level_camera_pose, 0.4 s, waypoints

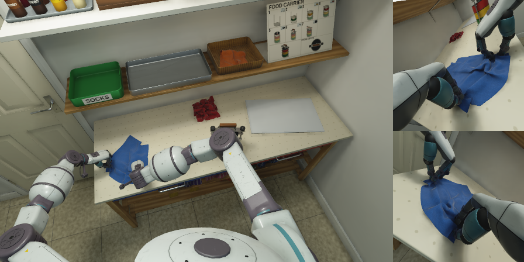R -350 1215 552, -1 100 3, -33 -3 94, 13, tips 21 43 153, 29 76 155, 6 77 155. L -550 1200 615, 4 100 5, -66 6 -75, 0, tips 16 -51 153, 29 -57 153, 4 -64 156. Base. Camera 2036, -2 81 58, 100 2 0
R412804388499600503467497594013t500500500i500500500m500500500 L362800404504600505434506425000t500500500i500500500m500500500 B500500500

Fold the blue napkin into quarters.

R413804388500600503467497594001t500505500i500492500m500492500 Lt508472489i500513494m503513493
